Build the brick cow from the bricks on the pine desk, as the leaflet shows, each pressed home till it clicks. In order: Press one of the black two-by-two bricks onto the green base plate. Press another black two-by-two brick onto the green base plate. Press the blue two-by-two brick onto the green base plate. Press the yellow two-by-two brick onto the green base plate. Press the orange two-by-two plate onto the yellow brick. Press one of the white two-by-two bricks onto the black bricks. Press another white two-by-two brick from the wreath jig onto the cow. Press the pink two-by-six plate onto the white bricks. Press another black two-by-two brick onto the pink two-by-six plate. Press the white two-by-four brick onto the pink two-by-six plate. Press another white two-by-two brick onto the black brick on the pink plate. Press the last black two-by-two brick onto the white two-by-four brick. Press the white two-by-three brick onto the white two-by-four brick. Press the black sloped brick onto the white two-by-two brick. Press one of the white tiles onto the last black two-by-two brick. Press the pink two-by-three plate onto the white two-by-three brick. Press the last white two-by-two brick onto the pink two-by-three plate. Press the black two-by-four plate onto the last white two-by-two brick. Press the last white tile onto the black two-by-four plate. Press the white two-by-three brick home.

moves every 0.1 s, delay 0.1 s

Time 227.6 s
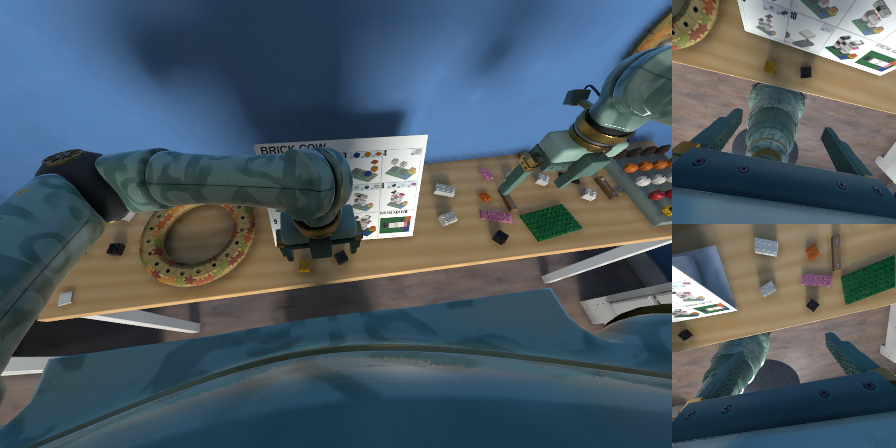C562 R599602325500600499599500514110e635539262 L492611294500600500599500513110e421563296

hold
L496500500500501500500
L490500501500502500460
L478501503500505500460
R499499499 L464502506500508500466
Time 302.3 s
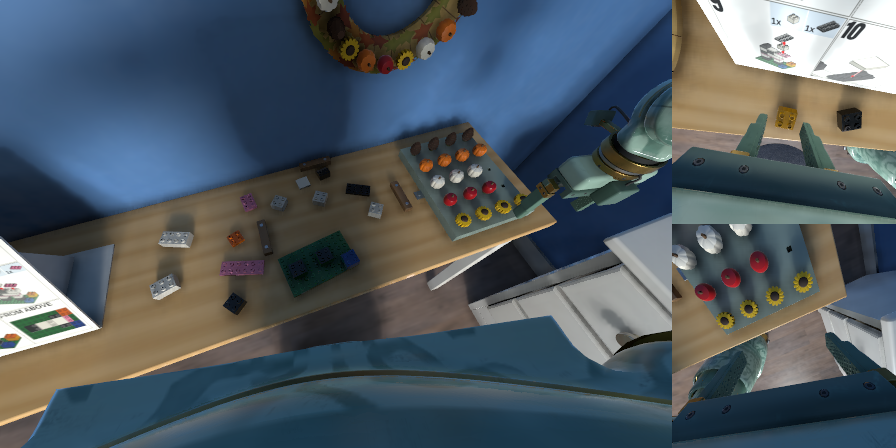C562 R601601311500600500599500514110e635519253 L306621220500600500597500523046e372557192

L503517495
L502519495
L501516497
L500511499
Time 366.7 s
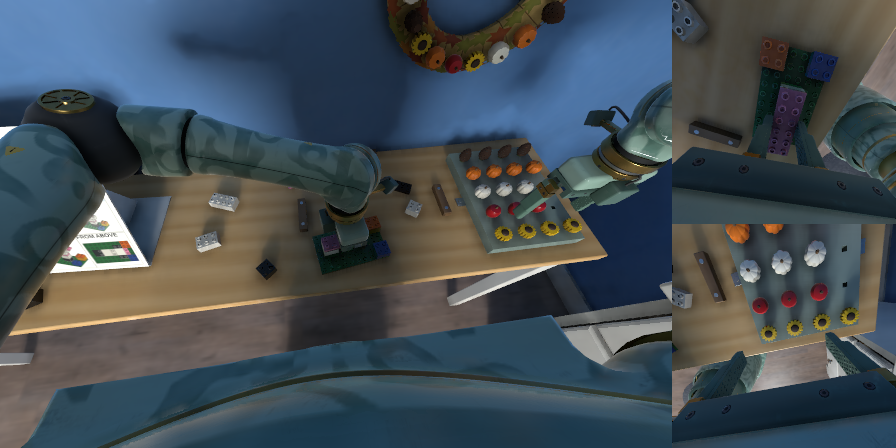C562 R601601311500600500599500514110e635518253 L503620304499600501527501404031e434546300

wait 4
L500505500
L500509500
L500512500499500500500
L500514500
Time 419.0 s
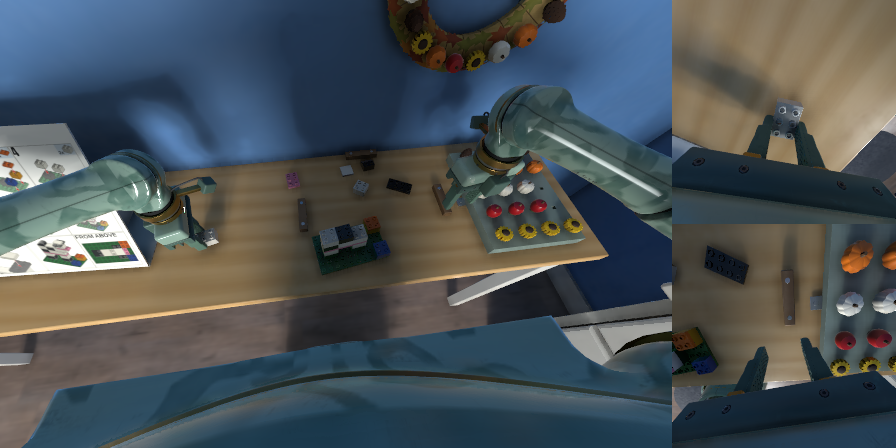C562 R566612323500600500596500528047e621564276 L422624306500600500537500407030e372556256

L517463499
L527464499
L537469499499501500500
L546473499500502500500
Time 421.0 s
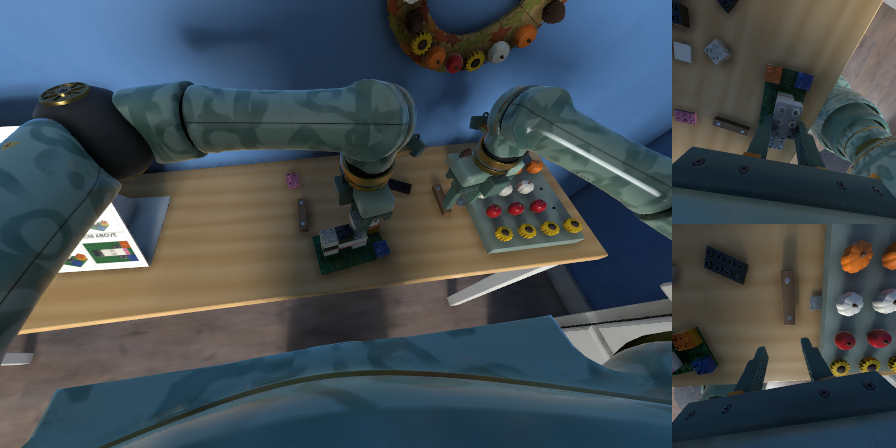C562 R566613323500600500596500528047e621564276 L510602306500600500528500404030e438546300

L500508500e500507499
L500505500
hold
hold
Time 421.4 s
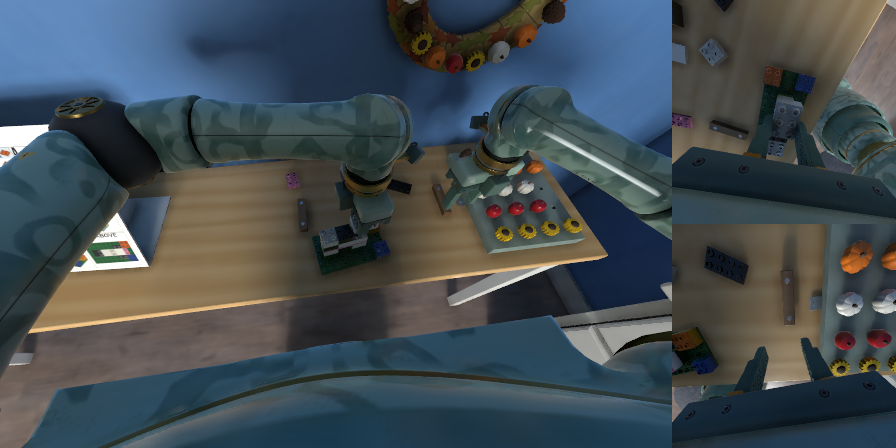C562 R566613323500600500596500528047e621564276 L510604306500600500528500404030e438548300

hold
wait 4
L500504500
L501509500
L502511500501501500500
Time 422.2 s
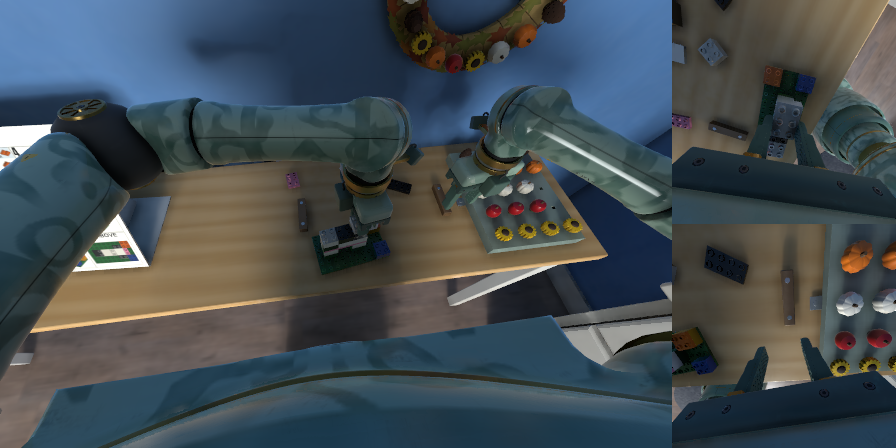C562 R566613323500600500596500528047e621564276 L510606307500600500528500404030e438549299

L501510500
L499508500500500500500
L498507499
L499505499
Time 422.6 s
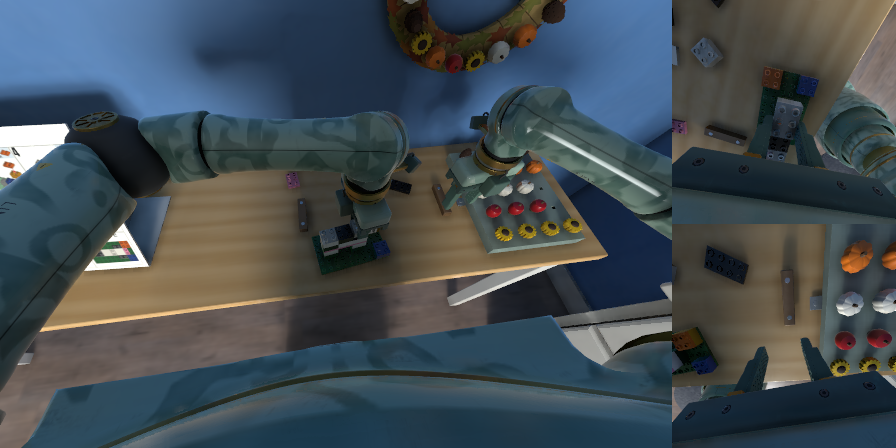C562 R566613323500600500596500528047e621564276 L510610307500600500528500404030e438552299

L500504500
L500503500
L500502499
hold
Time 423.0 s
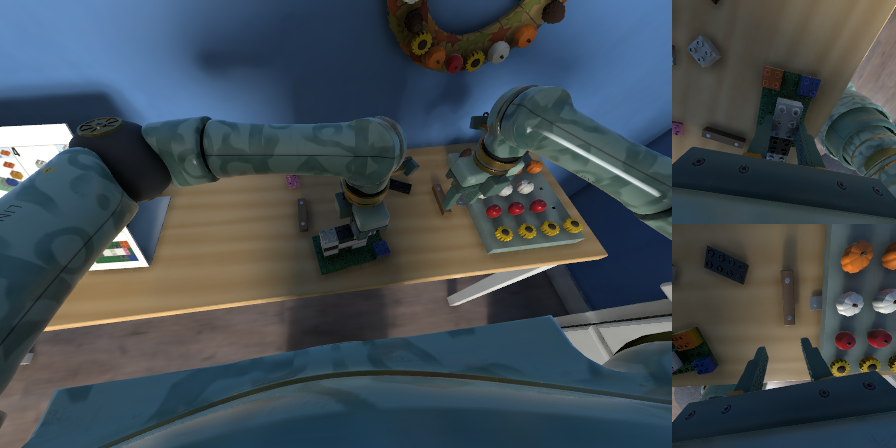C562 R566613323500600500596500528047e621564276 L510612307500600500528500404030e438553299

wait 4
L500499499
L500498499
L500497500
L499498499
L499500499
L500502500
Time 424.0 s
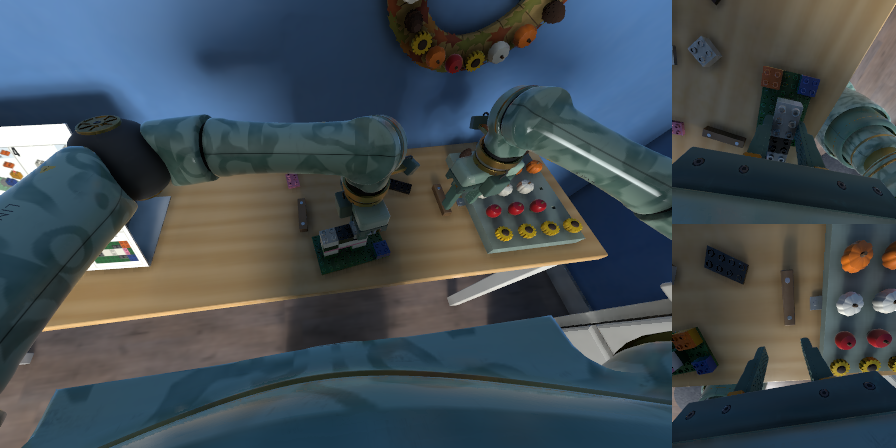C562 R566613323500600500596500528047e621564276 L510611307500600500528500404030e438552299

L500503500
L500502499
L500502499
hold
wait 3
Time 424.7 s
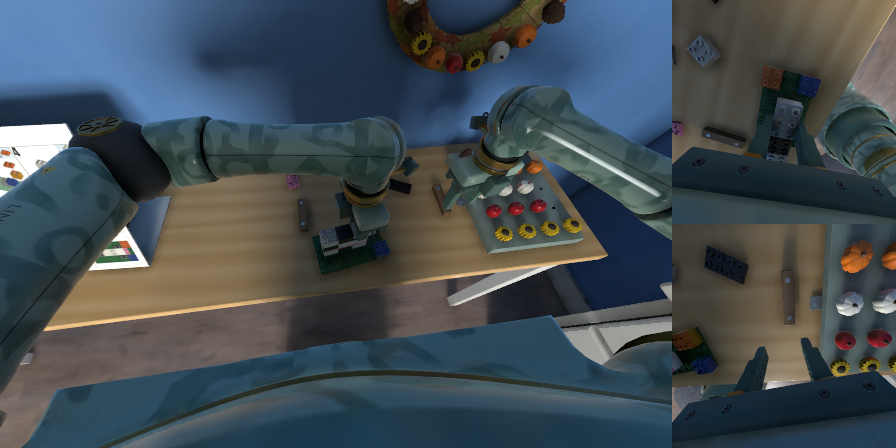C562 R566613323500600500596500528047e621564276 L510612307500600500528500404030e438553299

L500500499
L500497499
L500496499
hold
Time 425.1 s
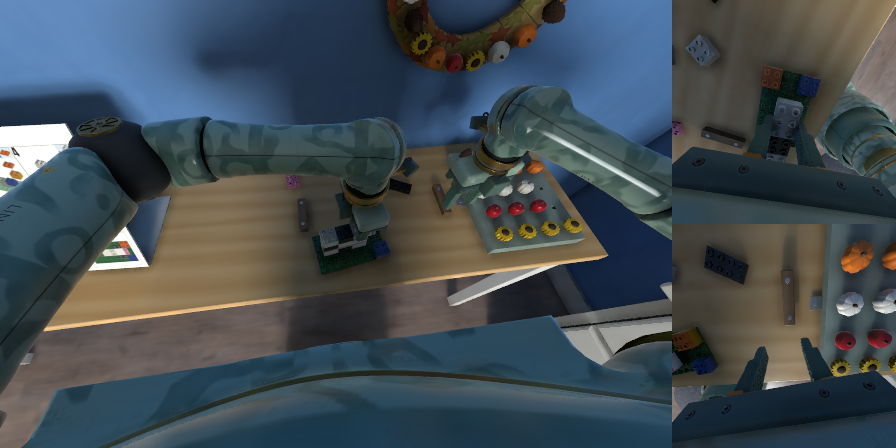C562 R566613323500600500596500528047e621564276 L510611306500600500528500404030e438553299

hold
hold
L500501500
L500502499
L500502499
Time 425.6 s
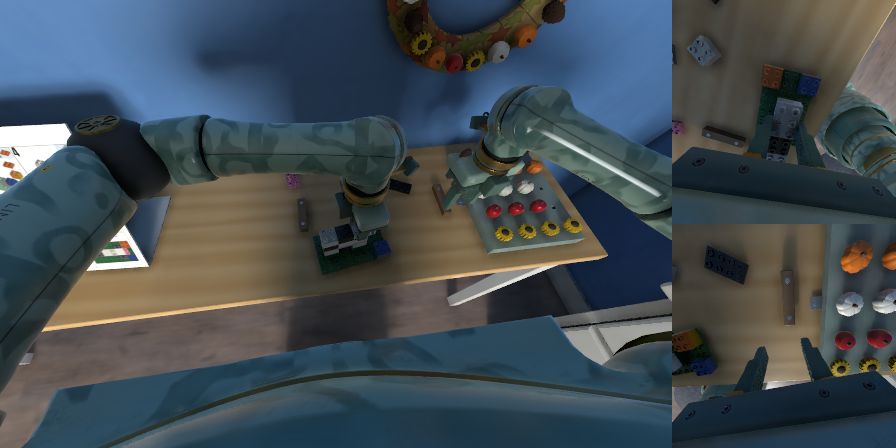C562 R566613323500600500596500528047e621564276 L510611306500600500528500404030e438553299

L500502499
hold
hold
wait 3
L499505500
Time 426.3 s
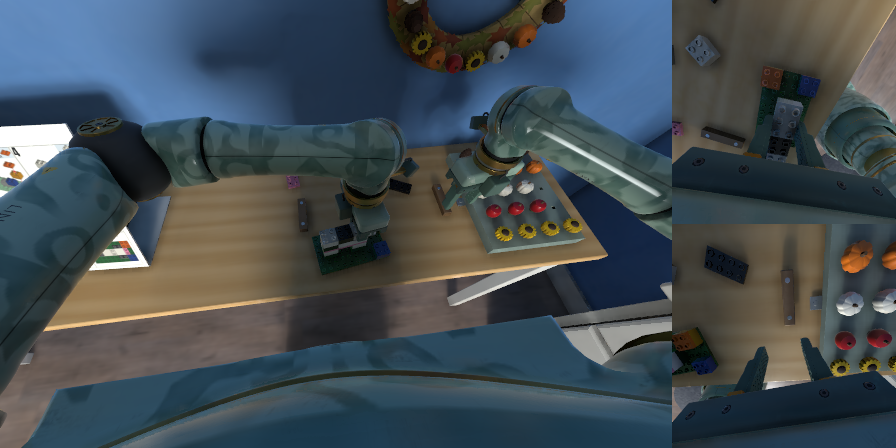C562 R566613323500600500596500528047e621564276 L510612306500600500528500404030e438553299

L500508500
L500510500
L500510500
L499511500
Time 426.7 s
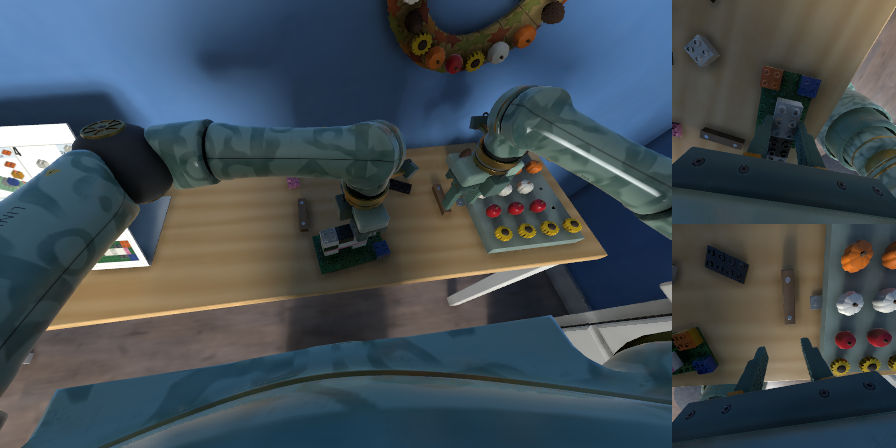C562 R566613323500600500596500528047e621564277 L510613307500600500528500404030e439554299

L499510500
L499507500
L499503500
L499502499
hold
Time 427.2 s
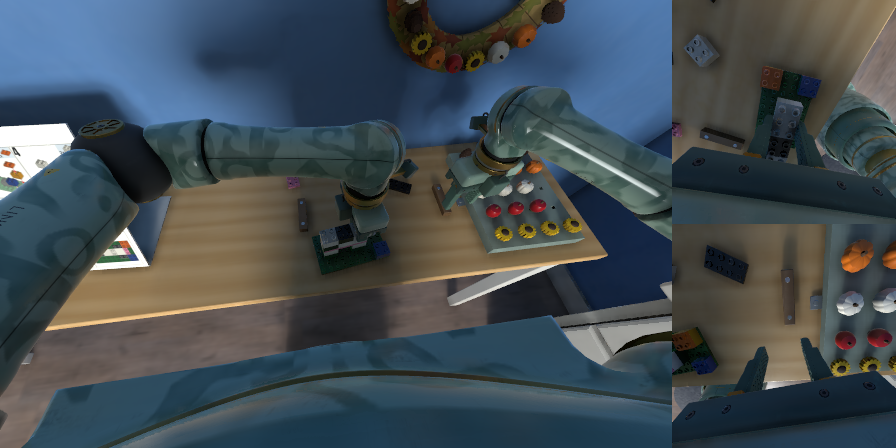C562 R566613323500600500596500528047e621564276 L510613306501600500528500404030e438553299

hold
R495499504 L500502500500500500511
R489499510502500500500 L500501500
R480500519504500501500 L500494500
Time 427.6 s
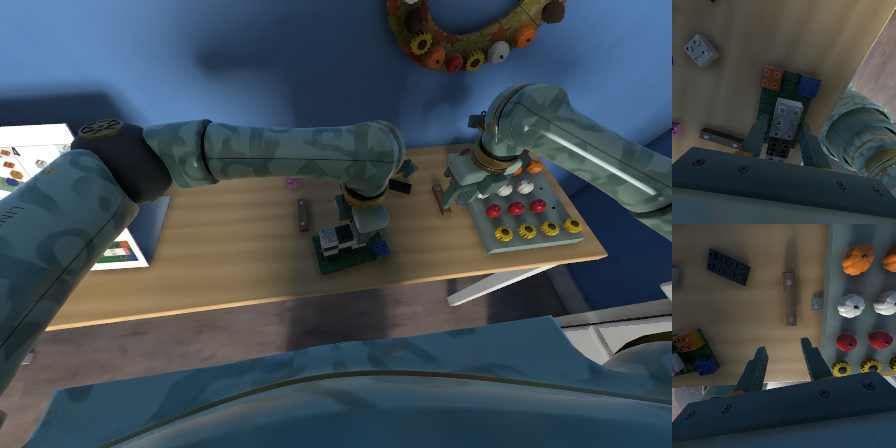C562 R563612325500600501596500528047e619565278 L510613306501600500528500404041e438554298

R472500527505500501500e474517521 L498486499500500500505
R464499536507500502500e466520525 L492478497
R458499542510500503500 L484474496
R455499544511499503500 L468478492e470486500
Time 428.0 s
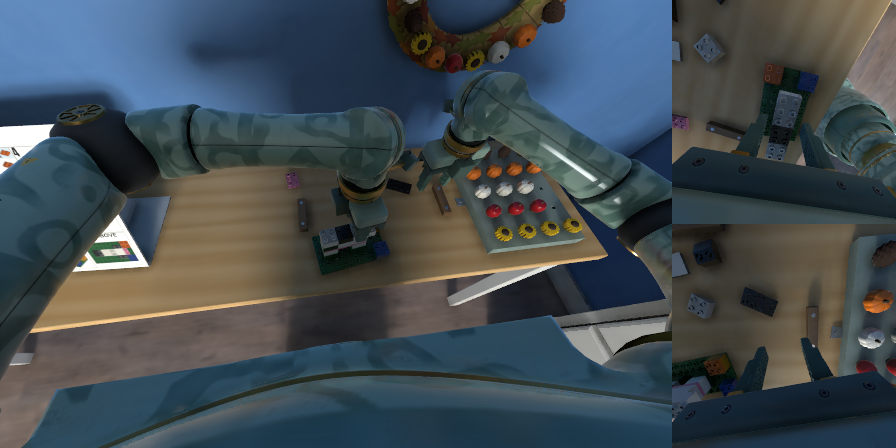C562 R549613339497599511596500528047e606573289 L506604305501600501528500404046e435547300

R454499544512499503500 L453485488e454491495
R455500544512500503500 L443492486e445495489
R458502542511500503500 L438498485e440498482
R464505535509500503500 L436502485499500501500e439501475
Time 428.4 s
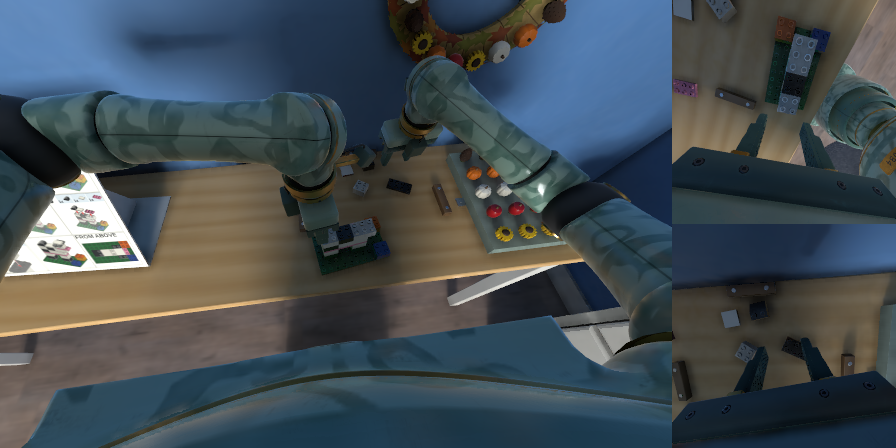C562 R530613358493596525596500529047e587578297 L484600300501600501528501404046e412545295

R471507528507500502500 L436503485e440502468
R481510519505500501500 L437504484e443503461
R489512511504500501500 L437505484e444503453
R495512505 L437504484
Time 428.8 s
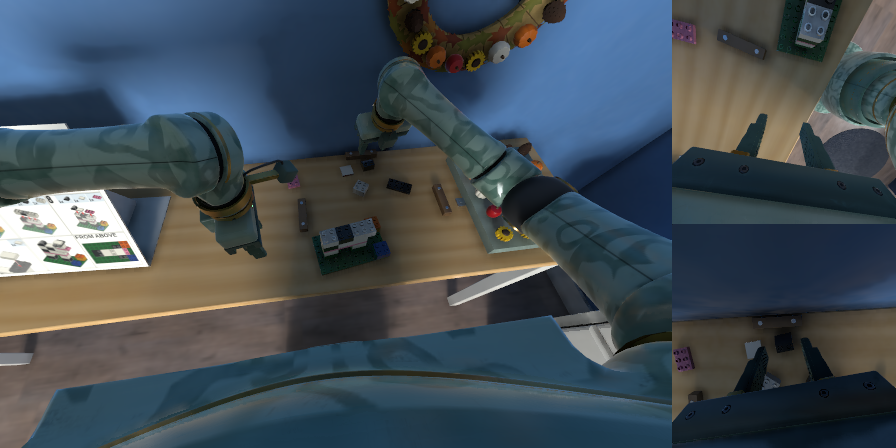C562 R521617367491595531596500529047e578579300 L460602294501600500528500404046e392546283

R499509501 L436504484
R501505500 L436505485
L436504485
L436504485
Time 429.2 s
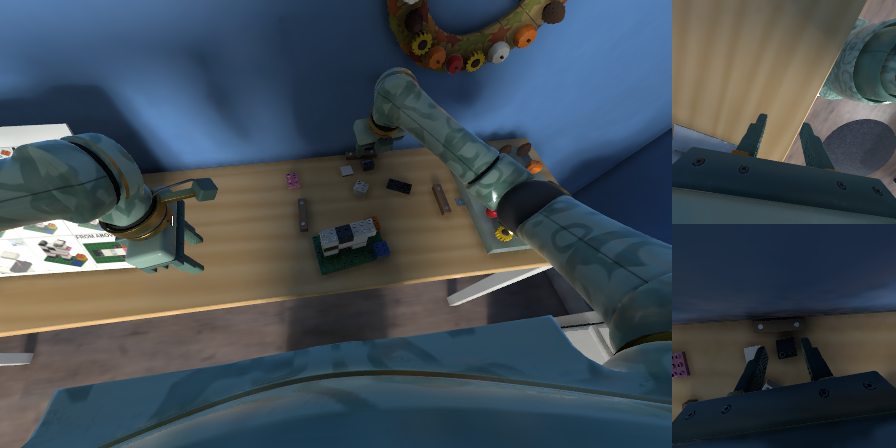C562 R520620368490594533596500529047e576581299 L429604287500600500528500404046e367544250

L437504485500500500500
L437504485
L436504485
L436504485501500501500
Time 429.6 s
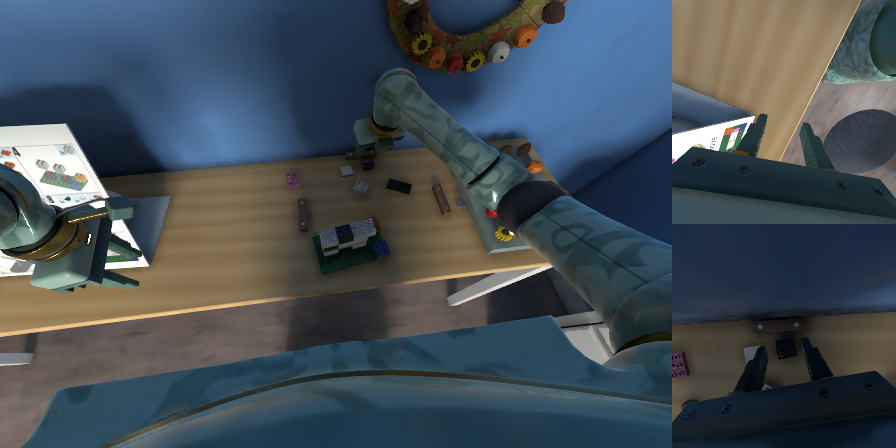C562 R520620368490594533596500529047e576581299 L402605280501600499528499404046e362537222

L437504485
L439505485
L442507487500500501500e504493474
L451509489
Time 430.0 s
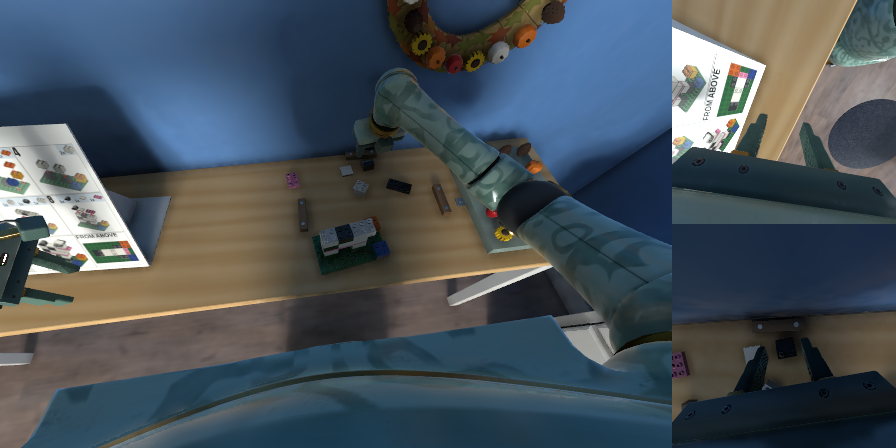C562 R520621368490594533596500529047e576581299 L375608274501600500528500404046e363531206

L462510491
L476511494
L488509498
L496505499
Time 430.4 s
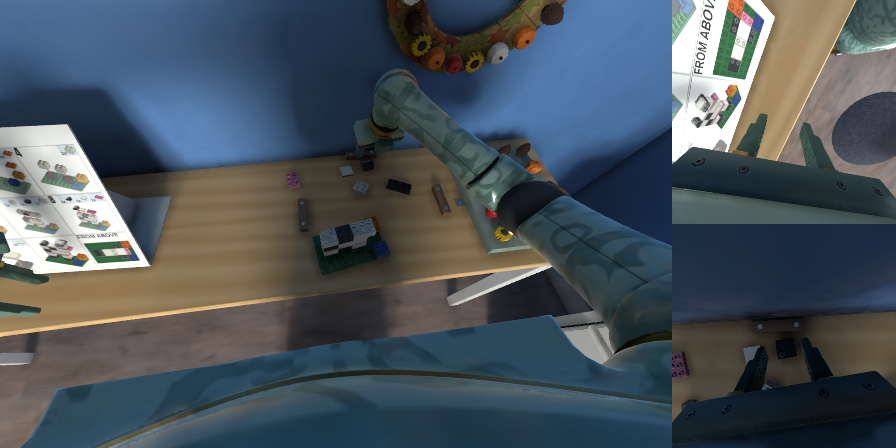C562 R520621368490594533596500529047e576581299 L364612271500600500528500404046e364531204

hold
hold
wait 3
L501499500
hold
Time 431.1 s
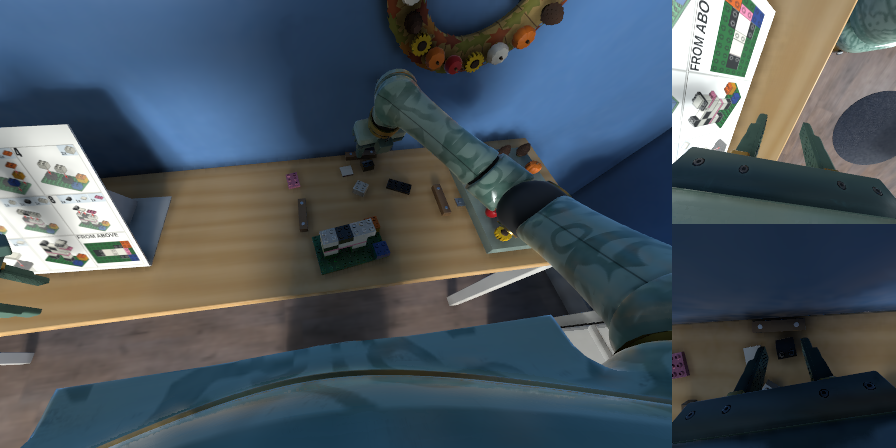C562 R520621368490594533596500529047e576581299 L363613271500600500528500404046e364531205

L501500500
hold
hold
R500502499498500499500
R500504499496501497500
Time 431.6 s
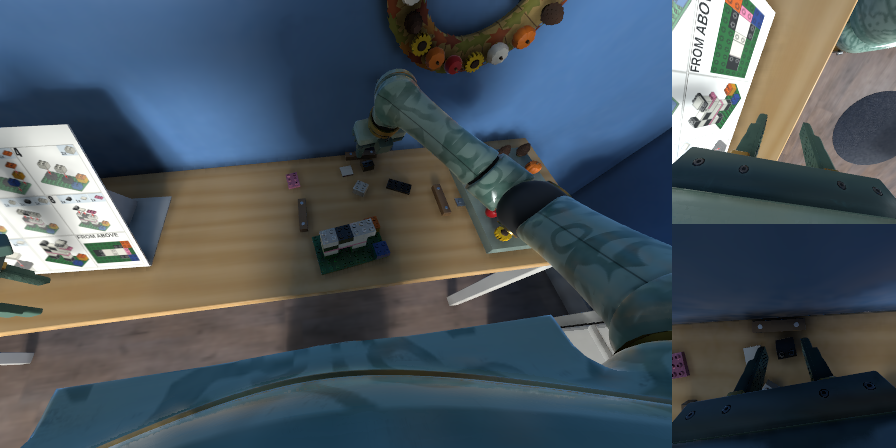C562 R520621368491594532596499529047e576581299 L364613271500600500528500404046e364531205

R500506499493501494500
R500506499490501491500
R500506499488502490500
R501505499488502490500
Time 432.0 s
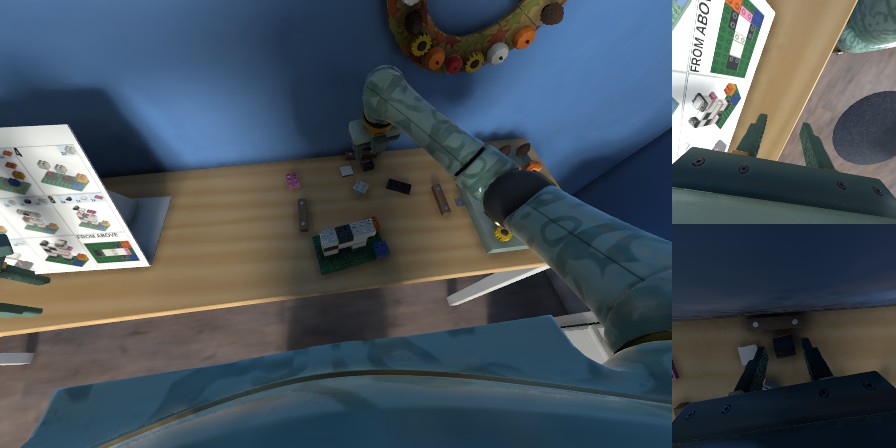C562 R520624368501598521596493528047e570578302 L364613271500600500528500404046e364531205

R501505499489501491500
R501506499491500492500
R500509499494500495500
R500512500498500497500
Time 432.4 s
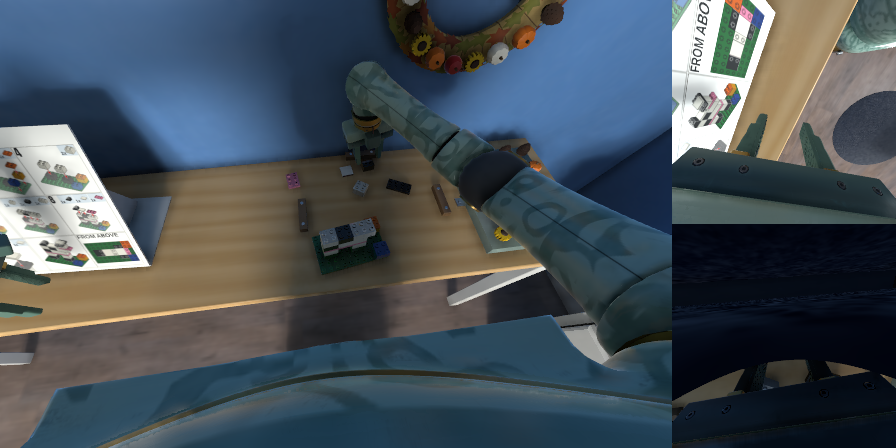C562 R521628367514599505595485528047e557572307 L364613271500600500528500404046e364531205

R500511500500500499500
R500509500
hold
R500501499
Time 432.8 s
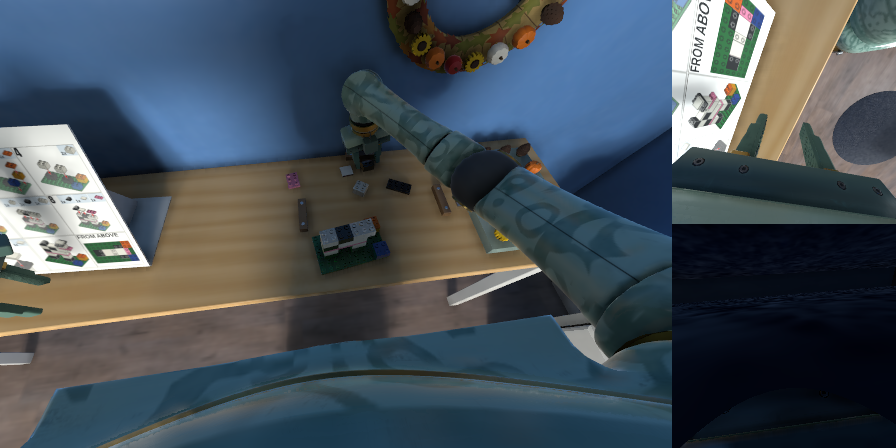C562 R521631367515599504595484528047e555572307 L364613271500600500528500404046e364531205

hold
hold
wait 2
R500499500500500500460
R500499500500500500460
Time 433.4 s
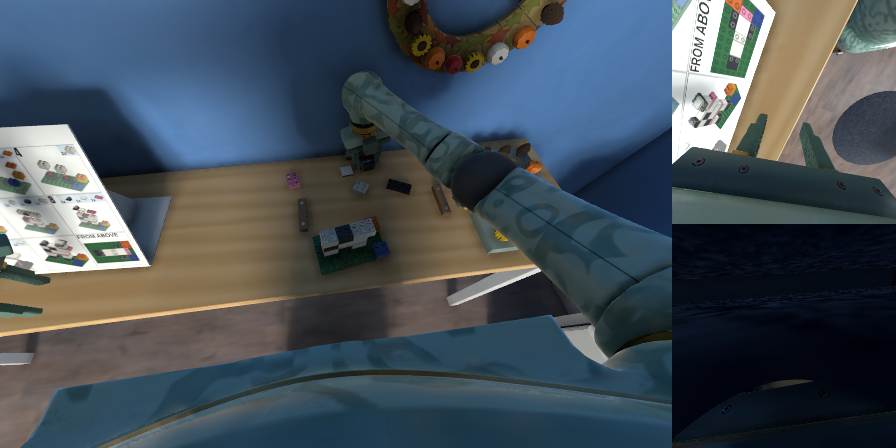C562 R521632367515599505595484528046e556573307 L364613271500600500528500404046e364531205

R500500500500500500467
hold
hold
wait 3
R501494499
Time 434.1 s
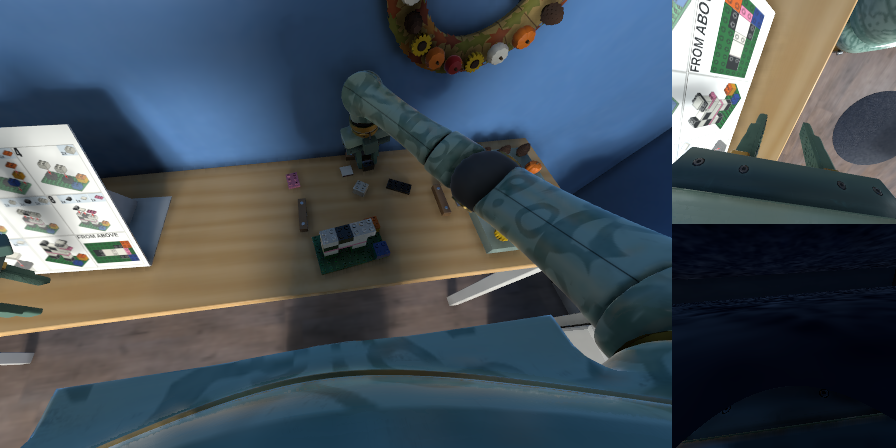C562 R520631367515599504595484528032e555573307 L364613271500600500528500404046e364531205

R502488498500499500500
R507483494500495501500
R514482487500489501500
R524484478499481501500
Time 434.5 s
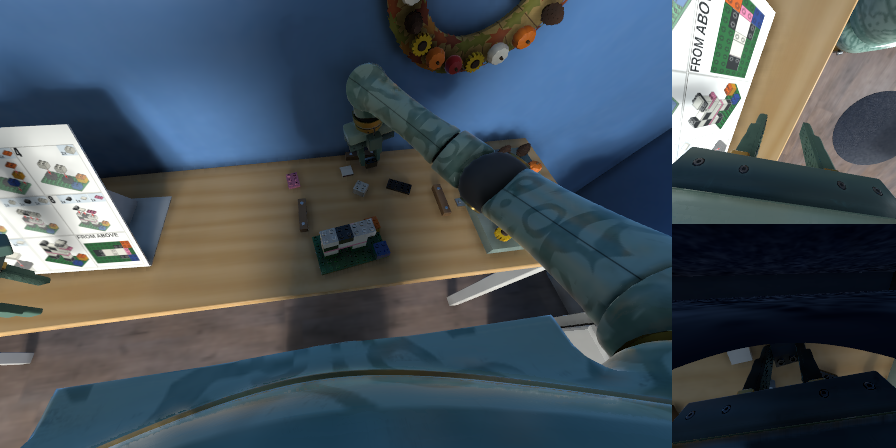C562 R524625364514599506592485536032e563574306 L364613271500600500528500404046e364531205

R532486472499475501500
R538486468498471501500
R541486466498470501500
R544486467497469501500
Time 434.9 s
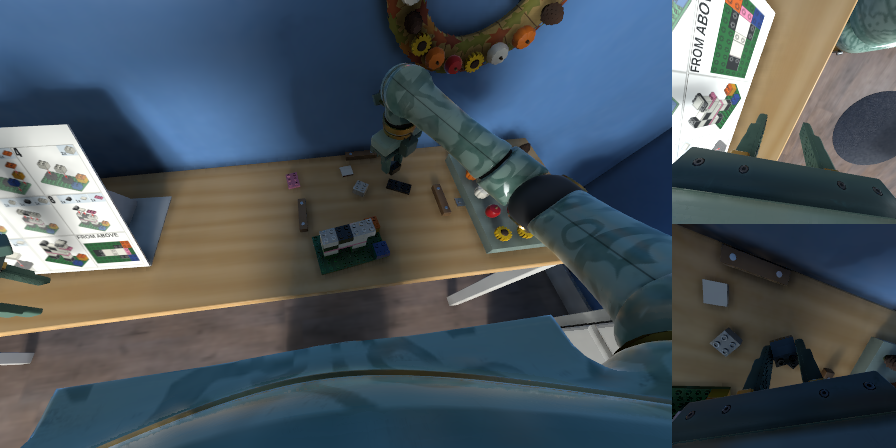C562 R539619352508599510571487569032e586578297 L364613271500600500528500404046e364531205

R546485471497469501500
R547484477497470501500
R549484483497470501500
R551483489496469501500e536488477
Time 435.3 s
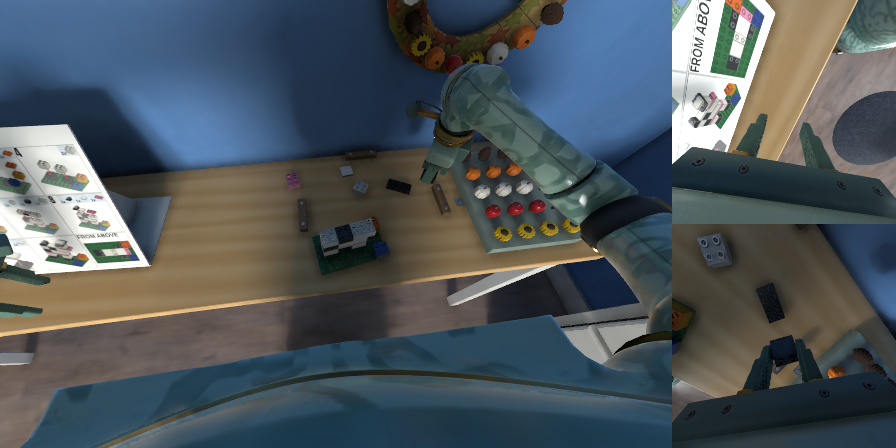C562 R559612342502600509533491594032e607574286 L364613271500600500528500404046e364531205

R551482493496469501500e530488479
R550482495497471501500e526487480
R548483496498473500500
R540486496499477499500
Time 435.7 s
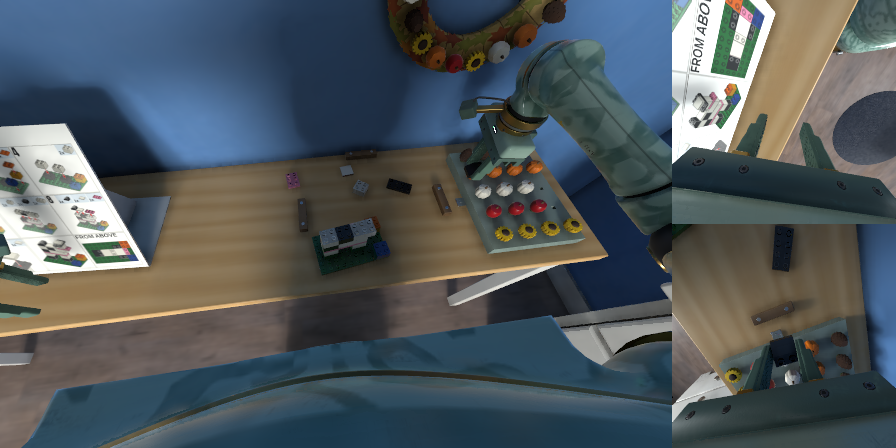C562 R578605339498600505495495600032e616570279 L364612271500600500528500404046e364531204

R532489498500482499500
R522492499500488500500
R513495499500492500500
R506498499
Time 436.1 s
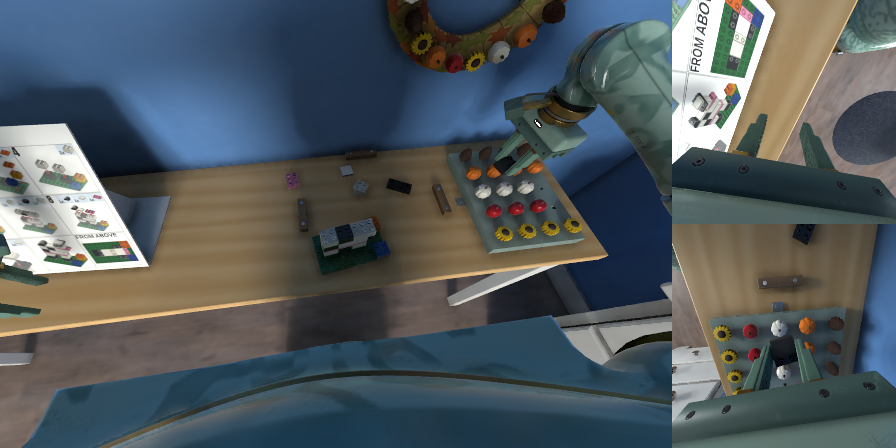C562 R591601339497600504470495595032e622565274 L364612271500600500528500404046e364531204

hold
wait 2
B500502500
B500507500
B500512500
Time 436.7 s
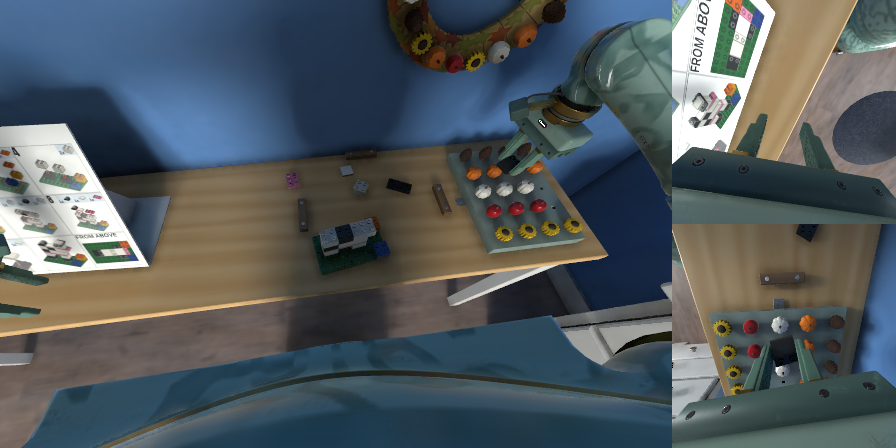C562 R591601339497600504469495595032e622565273 L363612271500600500528500404046e363531204

B500517500
B500522500
B500527500
B500531500
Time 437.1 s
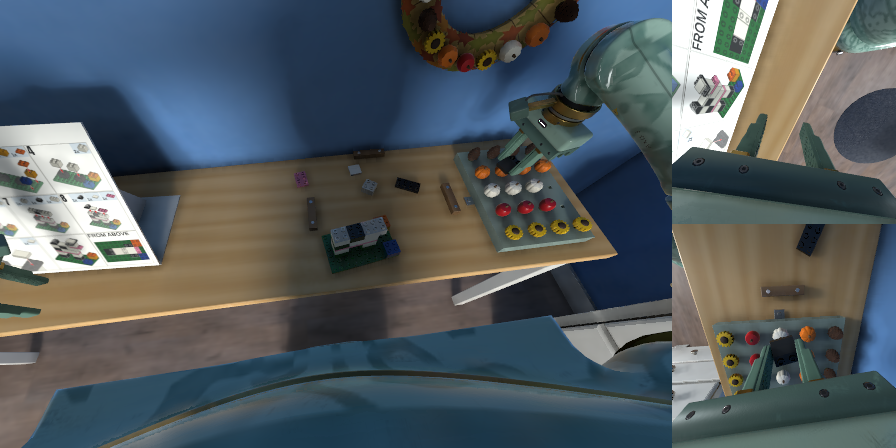C562 R591601339497600504469495595032e621565273 L363612271500600500528500404046e362531204

B500535499
B500539499
R500499500 B500543500
B500546500
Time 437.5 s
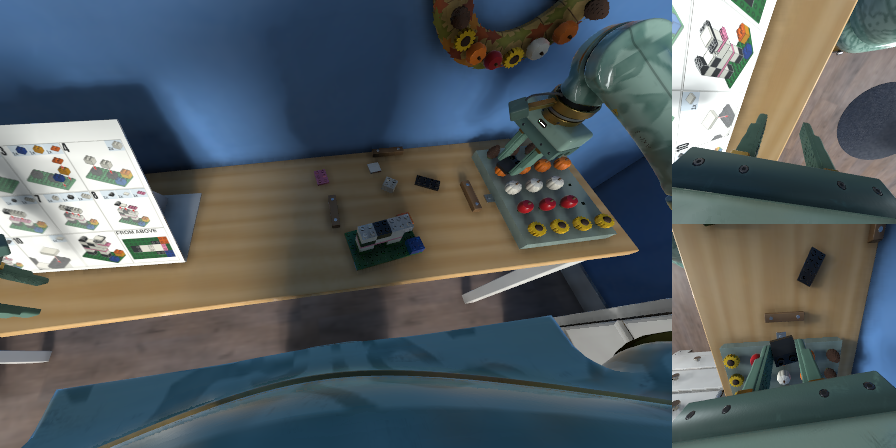C562 R591601339497600504469495595032e620565273 L363612271500600500528500404046e361531204

B500549499
B500553499
B501555500
B501557500
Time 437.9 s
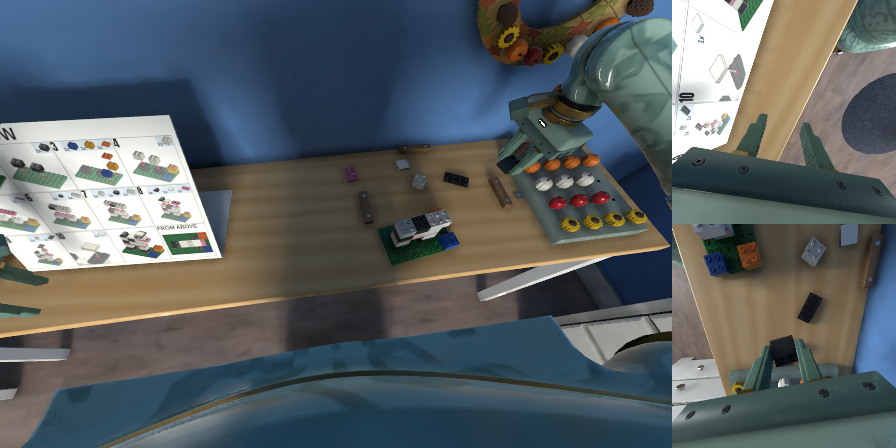C562 R591601339497600504469495595032e619565273 L363612271500600500528500404046e360531204

B500559500
B500561499
B500562499
B500562499
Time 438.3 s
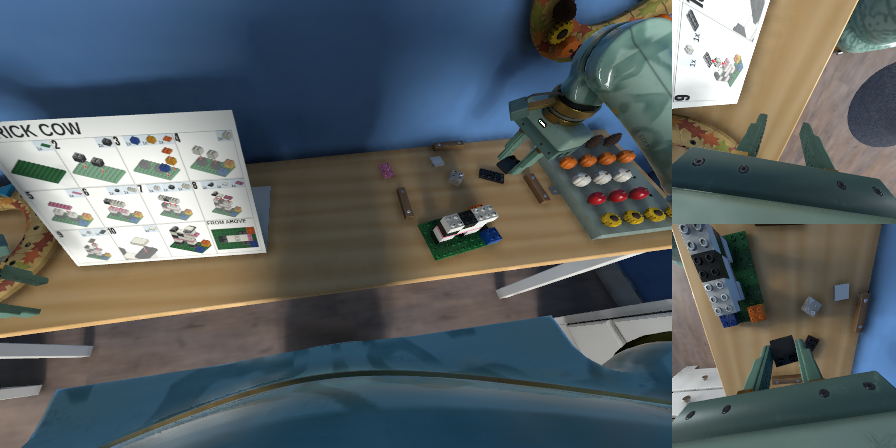C562 R591600339497600504469495595032e619565273 L364612271500600500528500404046e360531204

B500562500
B500562500
B500562499
B500561499
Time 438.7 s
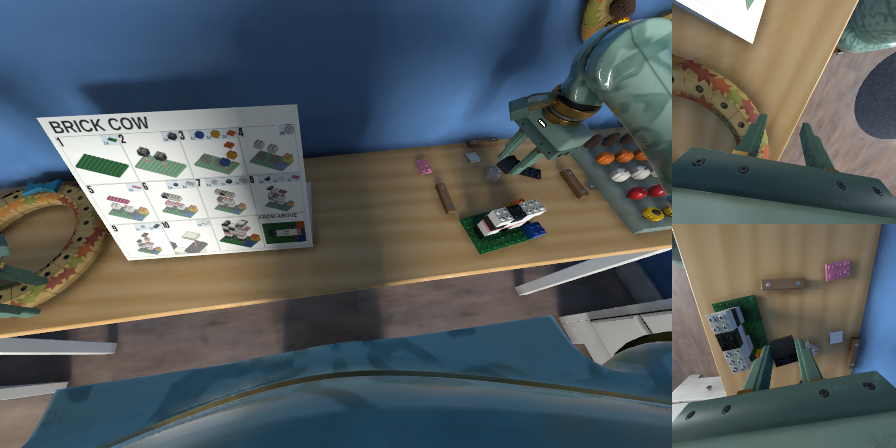C562 R591601339497600504469495595032e619565273 L364612271500600500528500404046e360531204

B500560500
B501558500
B501555499
B500553499
